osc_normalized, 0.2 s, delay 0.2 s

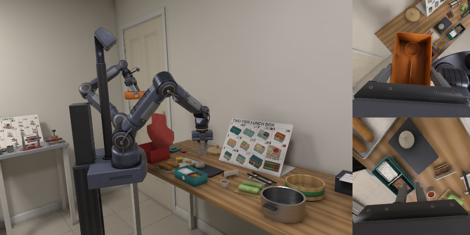R 472 -184 147, 0 0 -100, 98 -22 0, 22. L 185 403 464, 40 -15 -90, -37 -93 0, 96. Base. Camera 51 -1419 559, 22 96 -16, 97 -23 -5

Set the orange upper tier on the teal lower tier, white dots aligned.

[0.097, -0.035, -0.040, 0.000, 0.004, -0.216, 0.60, 0.138, -0.268, -0.002, 0.002, 0.008, -0.106, -0.69, 0.000, 0.000, 0.000]
